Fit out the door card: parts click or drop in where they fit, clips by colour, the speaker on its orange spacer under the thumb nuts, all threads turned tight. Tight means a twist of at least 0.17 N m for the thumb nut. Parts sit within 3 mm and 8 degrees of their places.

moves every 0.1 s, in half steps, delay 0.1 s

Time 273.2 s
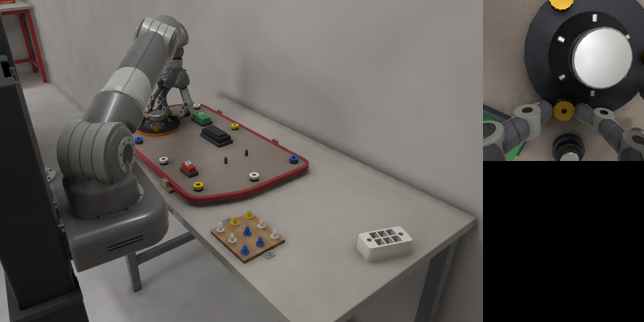C529 R431648612493600495412496547025t500475675i530597674m500523677r470598675e440562518

R497498498i500512492r500512492
Rt500499500i500508494m500501500r500510493
Ri500508494m500501500r500509493
R500500500i500507495r500506495
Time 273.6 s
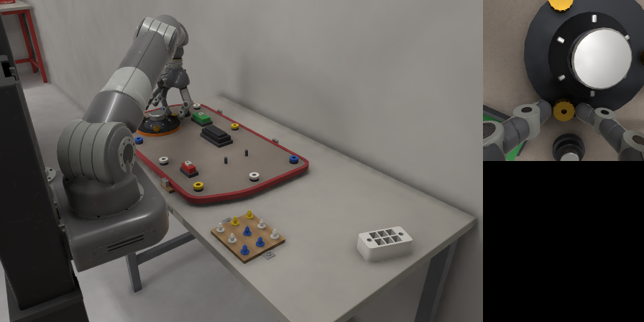C529 R431648611493600495412496547028t500473676i530616663m500524678r470617663e440561518

Ri500505496m500501500r500503497
Rr500505496
Ri500501499
Ri500502498r500505496
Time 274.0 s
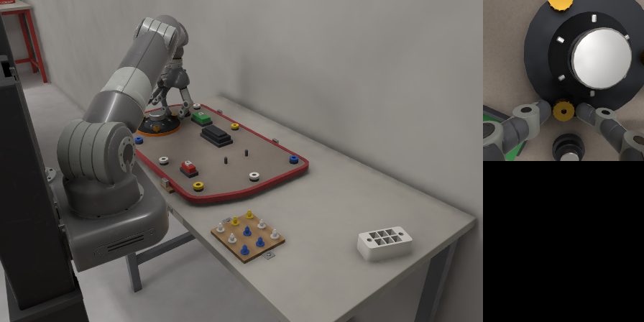C529 R431648611493600495412496547029t500473676i530623659m500525678r470620661e440562518

Ri500503497
R498500499
hold
Rr500502498
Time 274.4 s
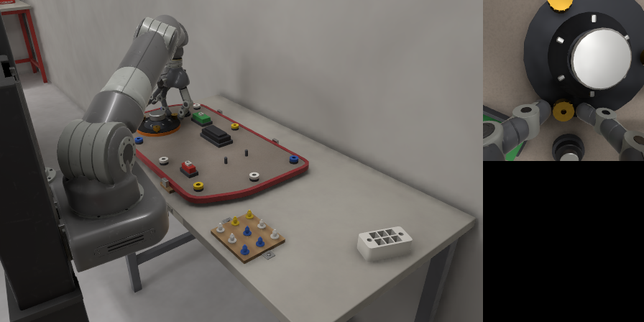C529 R431648611493600495412496547029t500473676i530622659m500525678r470623658e440561518

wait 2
Rt500505500i500503497m500495500r500502498
hold
Rm500495500
Rt500505500i500503497m500495500
Rt500499500m500495500
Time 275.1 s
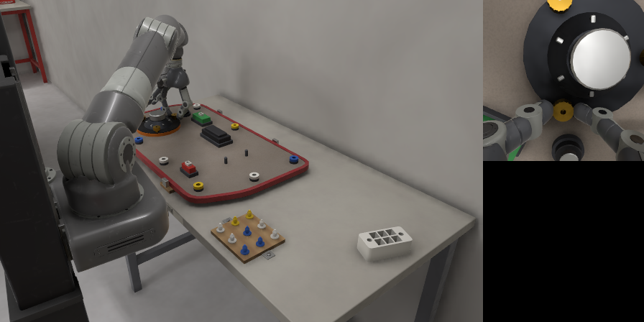C529 R431648611493600495412496547021t500476676i530622660m500521678r470622659e440561518

Rt500507498i500502498m500489496r500501499
Rt500516494i500499501m500476489r500498502
Rt500525489i500495504m500464481r500494505
Rt500525488i500493506m500465481r500492506
Rt500525489i500492506m500464481r500491506
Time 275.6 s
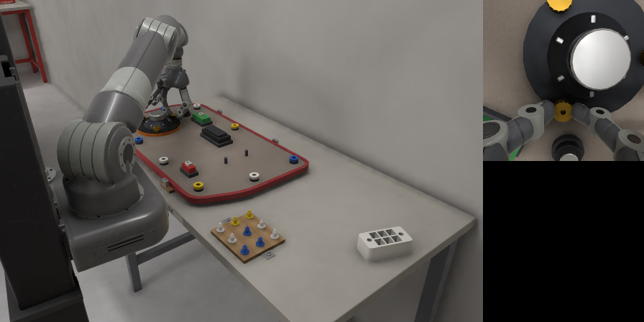C529 R431648611493600495412496547016t500478675i530618663m500518677r470618663e440561518

R500498500498512499500i500493505r500494504
R500498500498542496500i500495503r500498501
R500498500496568495500
R501498498495576497500
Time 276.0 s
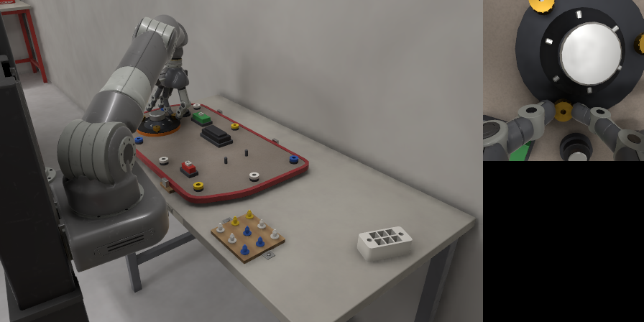C529 R431648611493600495424498565017t500479675i530606672m500519678r470604673e440561518

R500498500495564497500i500503498r500504497
R499500497497536498500
hold
R493498496
